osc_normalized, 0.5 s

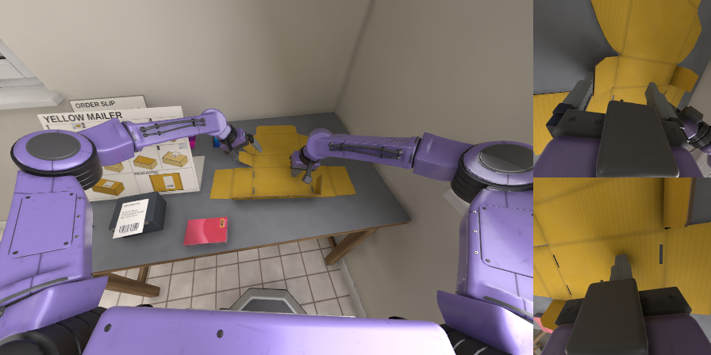R 585 -89 18, 23 24 -94, 11 -97 -22, 0. L 645 98 62, 27 -44 -86, 6 -88 47, 92. Base. Camera 121 4 566, 62 2 -78, 4 -100 0

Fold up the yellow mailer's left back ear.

[0.000, 0.000, 0.000, 0.000, 0.000, 0.000, 1.00, 0.023, -0.215, 0.038, 0.199, 0.043, -0.013, -0.59, 0.000, 0.000, 0.000]
